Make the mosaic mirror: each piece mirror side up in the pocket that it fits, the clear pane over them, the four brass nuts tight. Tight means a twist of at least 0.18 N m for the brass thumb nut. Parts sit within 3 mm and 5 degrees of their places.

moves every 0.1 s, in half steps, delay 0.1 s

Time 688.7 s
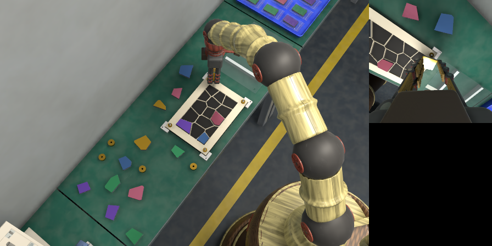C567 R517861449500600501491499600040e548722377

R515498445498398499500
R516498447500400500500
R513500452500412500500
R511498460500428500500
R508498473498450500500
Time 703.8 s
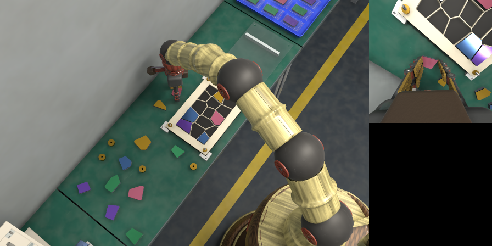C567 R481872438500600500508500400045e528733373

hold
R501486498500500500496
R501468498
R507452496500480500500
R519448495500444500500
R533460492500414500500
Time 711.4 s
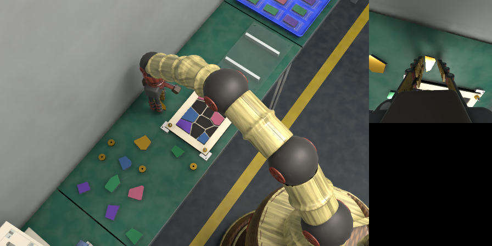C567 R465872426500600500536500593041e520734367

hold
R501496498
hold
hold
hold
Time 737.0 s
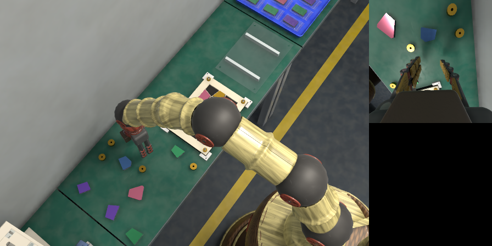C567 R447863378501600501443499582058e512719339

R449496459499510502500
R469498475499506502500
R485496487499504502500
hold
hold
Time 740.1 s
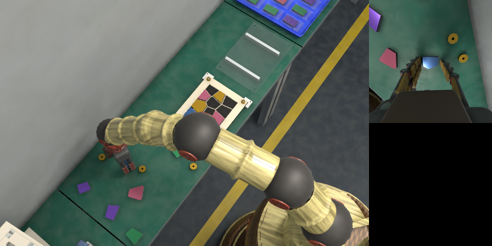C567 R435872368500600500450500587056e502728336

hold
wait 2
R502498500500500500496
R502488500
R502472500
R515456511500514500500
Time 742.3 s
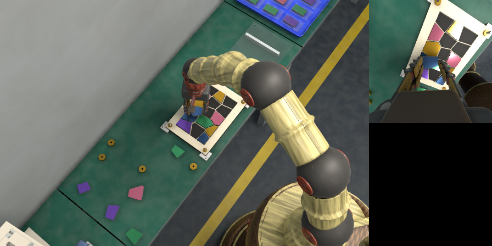C567 R502862416500600499597500475045e541712359

R556514536501556498500
R534510523501536498500
R517504512501518498500
R507498502502506500500
hold
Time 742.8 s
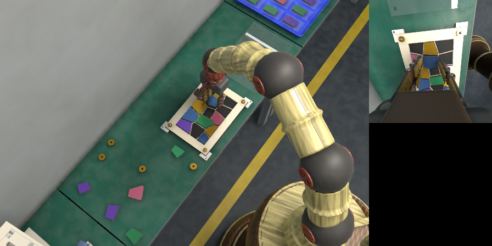C567 R515865426500600500575500434045e547715366

R501496498500500500500
hold
hold
R500496498
hold
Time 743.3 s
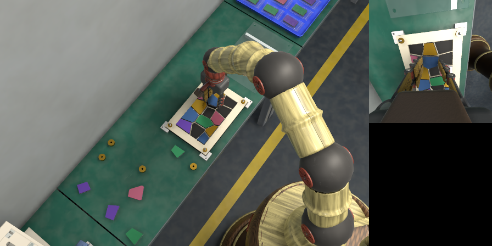C567 R516865426500600500575500434045e547715366

R499494494
hold
R499496496
hold
hold
hold
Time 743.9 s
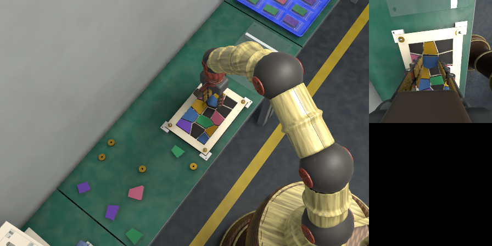C567 R515865425500600500575500434045e547715365

hold
hold
hold
R501496498
hold
R503496497
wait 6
R500502498
R500508500
R500510498
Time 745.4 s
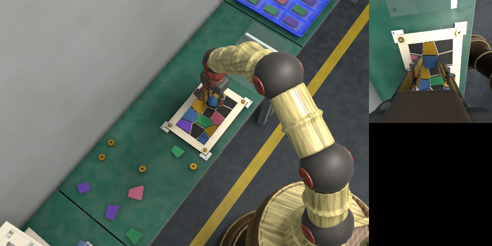C567 R515865425500600500575500434045e547715366

R500508498
hold
hold
hold
R501496498500500500514
hold
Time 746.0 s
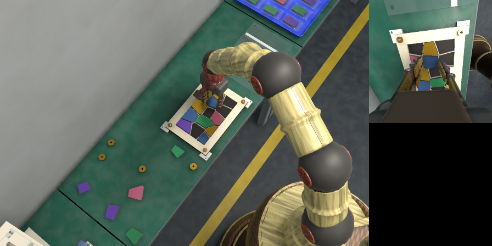C567 R515867425500600500575500434045e546717367

hold
hold
hold
hold
hold
hold
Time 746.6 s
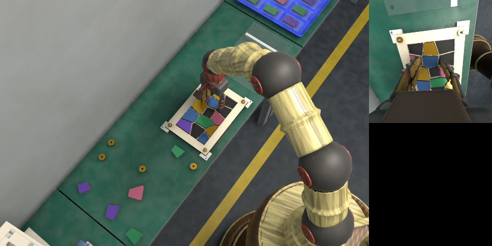C567 R515867425500600500575500434059e546717367

R501488496
R498472492
R479466472500506500500
R451476436500512500500
R430490408500516500500
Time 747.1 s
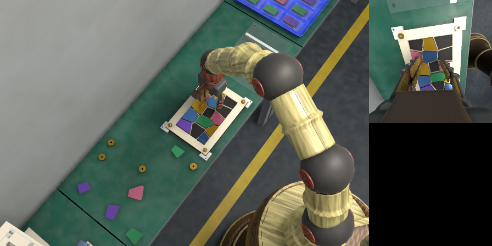C567 R512863421500600500573500431059e546713364

R420496398500518500500
R417496397500518500500
R419496396500518500500
R420496398500518502500
R421498396499518502500
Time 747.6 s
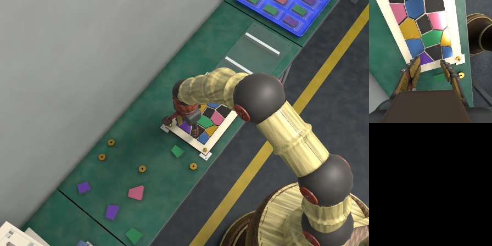C567 R490862394501600501561500420059e535709349

R419498396498518500500
R417498397498518500500
R417498397499518502500
R417496397499518502500
R420496398499518502500
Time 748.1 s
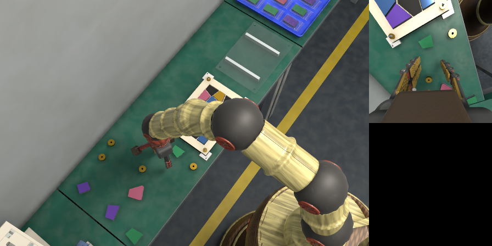C567 R468863367501600501546501411059e523709335

R420498398499520502500
R426498407498518500500
R435496421498514500500
R453496441499510502500
R472498462499506502500
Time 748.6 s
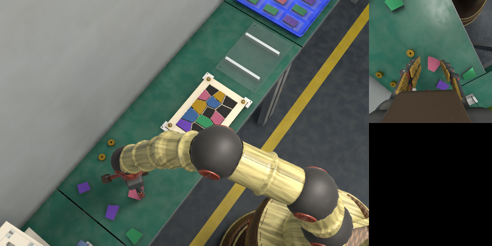C567 R448862342501600501532501405059e512712321

R485496481499504502500
hold
hold
R502498501498500500500
hold
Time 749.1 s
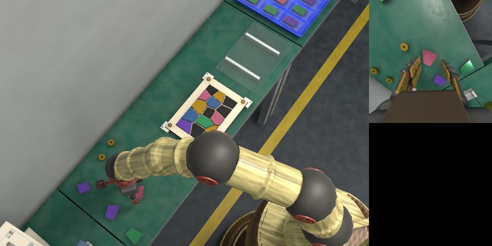C567 R445862338500600501529501404059e510713318

hold
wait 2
R505496503
hold
R503498503
hold
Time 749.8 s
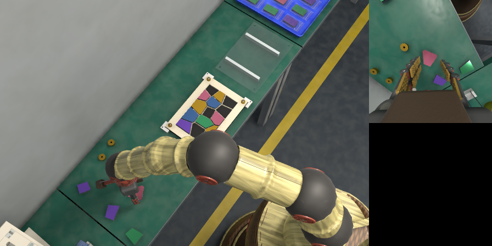C567 R445862338500600500529500404059e510713318

hold
hold
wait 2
R502508501
R500520502
R500532502
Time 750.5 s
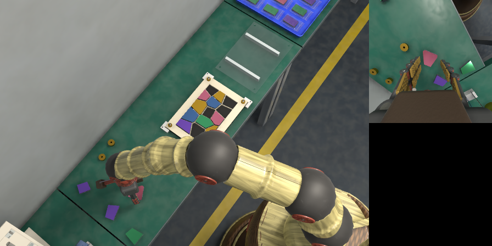C567 R445863339500600500529500404059e510713319

R500534502
R502528500
R502514500
hold
R504498501
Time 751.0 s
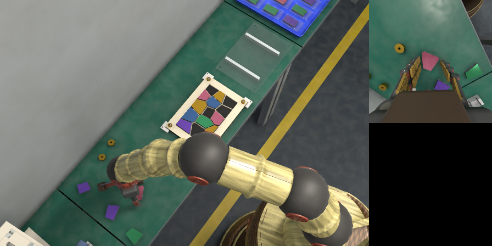C567 R445872339500600500529500404059e506718320

hold
hold
R500498502500500500486
hold
hold
hold
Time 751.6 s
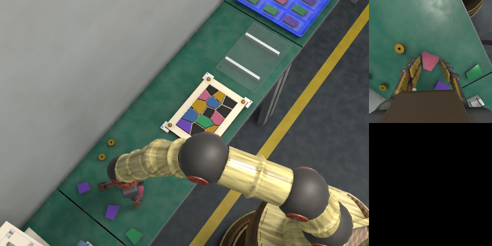C567 R445872339500600500529500404059e506719320

hold
hold
hold
R502496501500500500496
R502494501
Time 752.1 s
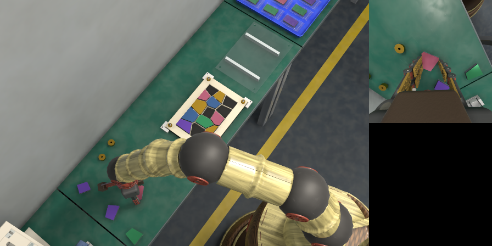C567 R445872339500600500529500404047e506719320

R502478500
R507460504500498502500
R529448528500486502500
R557450556500470500500
R579468580498458499500
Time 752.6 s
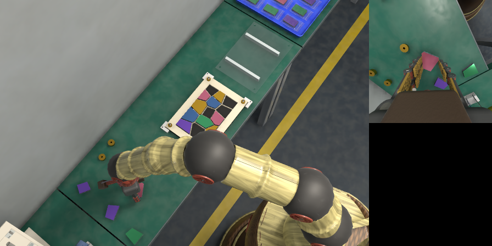C567 R447865341499600501534501406047e511713320

R590486591500452498500
R594498597500450498500
R594498597501448498500
R595498596502448500500
R597498594502448500500
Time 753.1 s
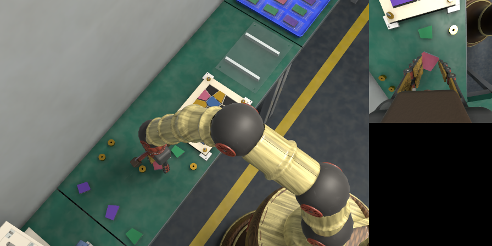C567 R470861365499600499571500429047e524707333

R595498594502448500500
R591500593501450498500
R580508582501456498500
R564514567502464500500
R544514545502474500500
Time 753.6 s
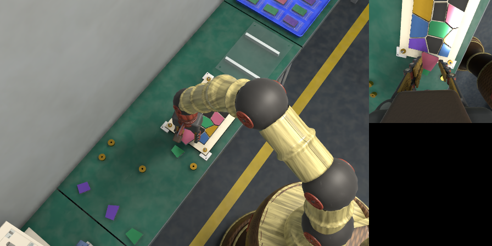C567 R494862390499600499595500468047e536707346

R527508526502484500500
R513502509
hold
hold
hold
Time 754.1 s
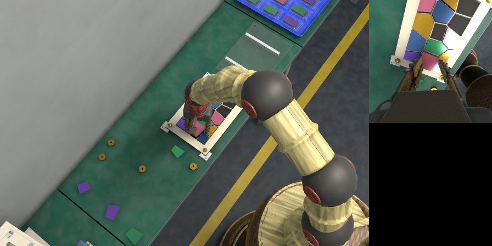C567 R501865397499600500598500481047e539709351

hold
R500498498
R499498496
hold
hold
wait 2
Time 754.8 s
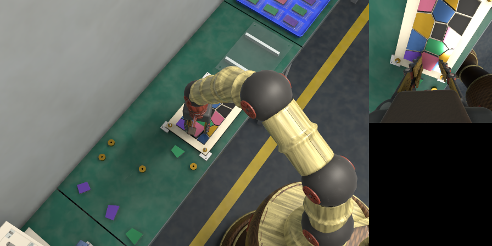C567 R500865397500600500598500481047e539709351

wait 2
R501502498
R501508496
R501510496
R500506498502500500500
R500502498
hold
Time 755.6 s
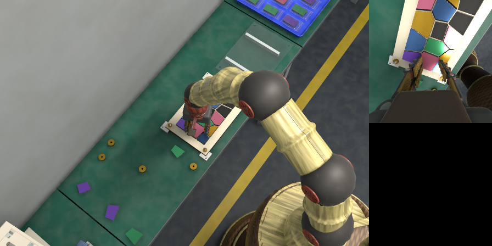C567 R500867397500600500598500481047e538710352

R501496498
hold
R501496498500500500510
R501496498500500500508
hold
hold
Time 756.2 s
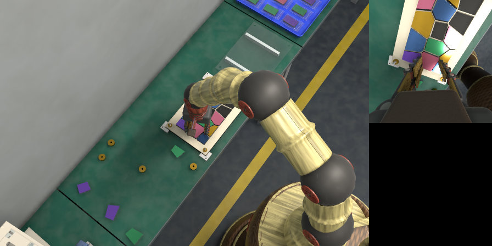C567 R500868396500600500598500481047e538711352

hold
hold
R500494498
R499482496
R491468490
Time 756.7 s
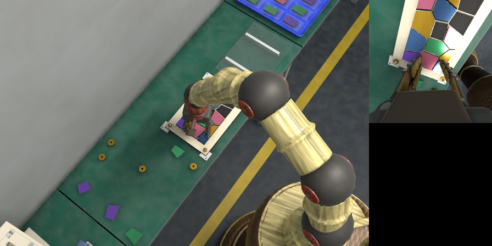C567 R500867396500600500598500481055e538710352

R464470461
R436482433
R418492415
R411496413
R410498411
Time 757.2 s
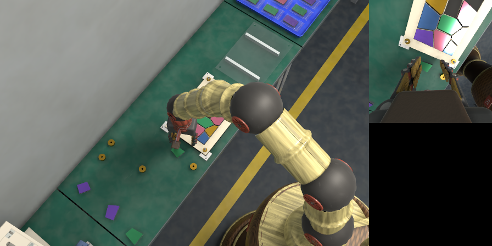C567 R486862382500600501598500481055e533707343

R412498410
R412496410499498502500
R413496412
R411498413
R411498413
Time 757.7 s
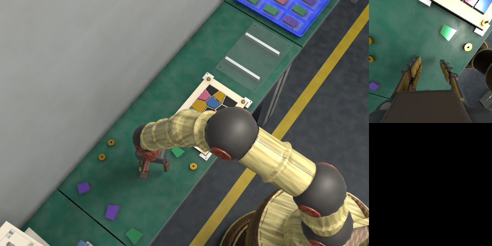C567 R461862358500600501598500481055e520709330

R410498411
R411496413
R413496414
R416498417498498500500
R427498427
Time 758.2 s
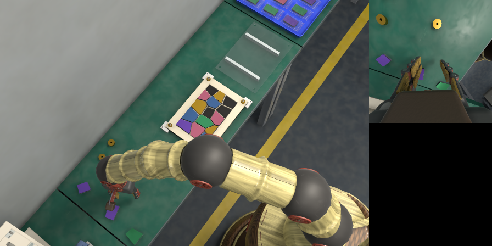C567 R437862334501600501598500482055e507715317

R441498442
R460496462
R478496479
R492496492
Re487502499
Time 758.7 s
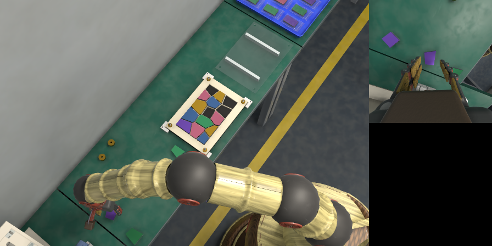C567 R425863322501600500598499482055e500720310

hold
hold
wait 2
R503496503
hold
R503494503
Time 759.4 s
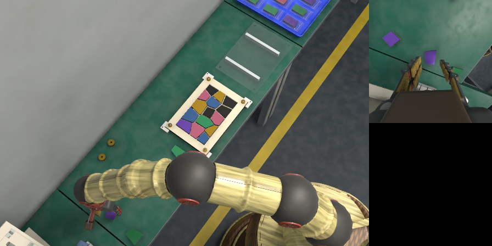C567 R424863322500600500598500482055e499720310

hold
hold
hold
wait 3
R502510500500500502492
R502522500
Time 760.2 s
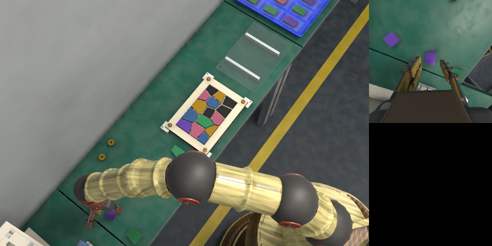C567 R424862322500600500598500482055e500720310

R504532499
R502532501
R502526501
R502516501
hold
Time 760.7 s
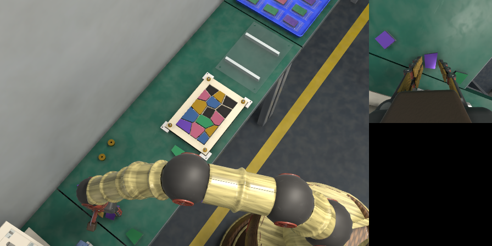C567 R424871322500600500598500482047e497725310

R504498499500500500500
hold
hold
R502496501500500500485
hold
hold
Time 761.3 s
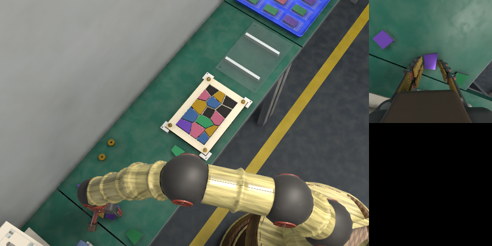C567 R424872322500600500598500482047e496725310

hold
hold
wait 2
R502498501500500500496
R502494501
R502478501
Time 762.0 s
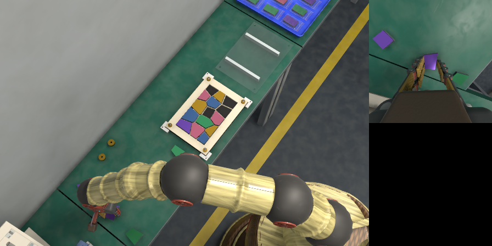C567 R424872322500600500598500482035e496725310

R505462505
R529448526500492500500
R557450550500482500500
R578466574498474500500
R591486587500470498500
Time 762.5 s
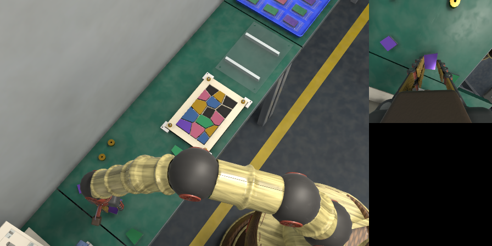C567 R430863327500600500599501489035e503717313

R596498592500470498500
R596498592502468500500
R596498592502468500500
R598496591501468498500
R598496591501468498500
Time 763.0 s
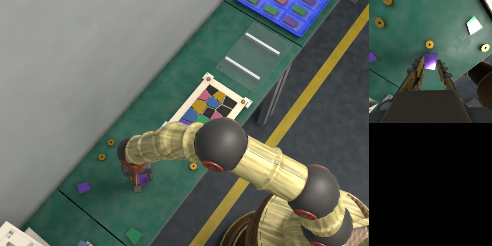C567 R452861349499600500599501515035e516710326

R596498592502468500500
R596500592502468500500
R596496592501468498500
R596496592501468498500
R596498592502468500500
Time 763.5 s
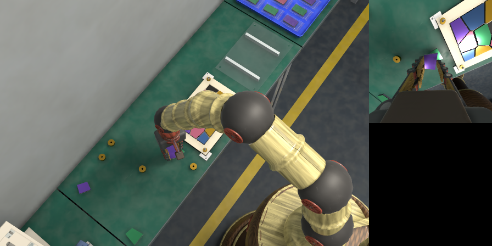C567 R481861376499600499589501546035e529706339

R596498590502468500500
R596496590501468498500
R596496590501468498500
R594498590501468498500
R594498590504468499500
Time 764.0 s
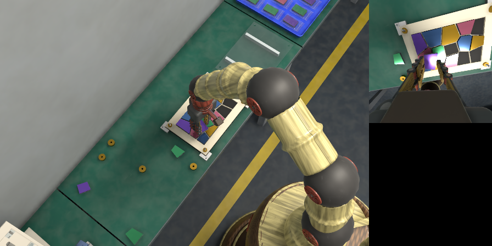C567 R507861401499600499571501570035e543706352

R591500587504470499500
R580508575501474498500
R565512562501478498500
R543514543501484498500
R525508525502490500500
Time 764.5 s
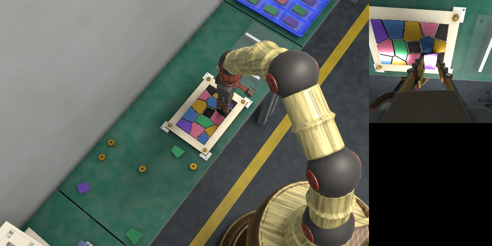C567 R529863423499600499551501586035e554711364

R511502510
R504496499
hold
hold
hold
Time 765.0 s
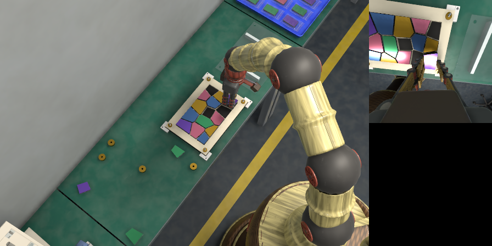C567 R532865426500600500547500588035e556712367

hold
hold
R499498496
hold
R499496496
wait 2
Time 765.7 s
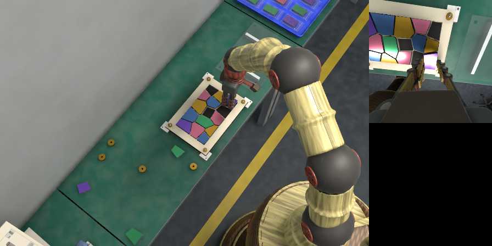C567 R532865426500600500547500588035e556712367

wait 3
R501502498
R501506498
R501510498
R501512498
R501510498
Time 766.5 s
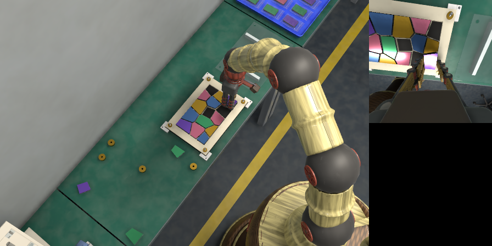C567 R532867426500600500547500588035e556713367

R501504498
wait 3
R500498498500500500510
R500498498500500500509
hold
hold
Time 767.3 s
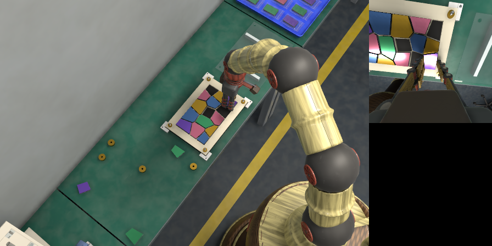C567 R532869426500600500547500588035e555714368

hold
hold
R501492498
R501478496
R492464492502498500500
